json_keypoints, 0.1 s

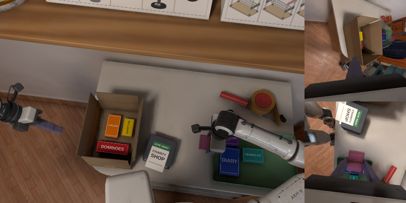R 342 -302 173, 0 -1 -100, 94 -34 0, 59. L 477 250 249, -17 -55 -82, -24 -78 58, 0. Base. Camera 124 -26 1239, 37 -8 -92, -19 -98 1
{"right": {"points": [342.0, -301.5, 292.6, 305.0, -288.9, 172.6, 379.0, -315.3, 172.7]}, "left": {"points": [497.1, 316.2, 346.9, 474.4, 242.3, 254.5, 479.2, 258.0, 243.0]}, "base": [0.0, 0.0, 0.000]}

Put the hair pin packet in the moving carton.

{"right": {"points": [375.1, -233.4, 313.6, 339.6, -221.8, 193.6, 410.7, -246.4, 193.7]}, "left": {"points": [497.1, 316.5, 346.8, 474.4, 242.5, 254.6, 479.2, 258.1, 243.0]}, "base": [-0.1, 0.0, 0.000]}
